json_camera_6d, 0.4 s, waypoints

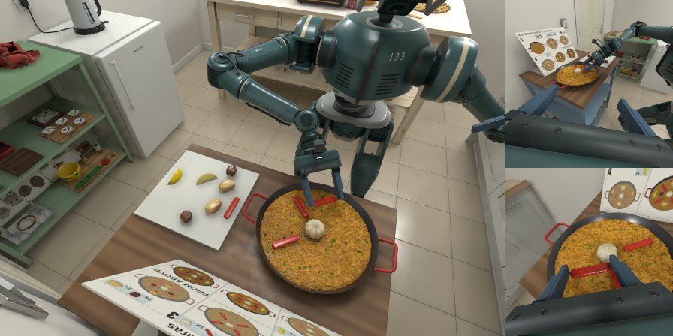R 191 81 685, 21 97 -6, -97 20 -16, 74. L 575 -65 617, -94 29 17, -3 -60 80, 110. Base. Camera 664, -1 -65 -76
{"right": {"position": [0.191, 0.081, 0.685], "rotation": [0.146, -0.096, -0.985, -0.966, 0.201, -0.163], "gripper": 0.074}, "left": {"position": [0.575, -0.065, 0.617], "rotation": [-0.334, -0.750, -0.571, -0.033, -0.596, 0.802], "gripper": 0.110}, "base": [0.000, 0.000, 0.000]}

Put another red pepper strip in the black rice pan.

{"right": {"position": [0.238, 0.127, 0.693], "rotation": [0.204, -0.115, -0.972, -0.934, 0.277, -0.228], "gripper": 0.070}, "left": {"position": [0.575, -0.065, 0.617], "rotation": [-0.333, -0.749, -0.572, -0.033, -0.597, 0.801], "gripper": 0.110}, "base": [0.000, 0.000, 0.000]}
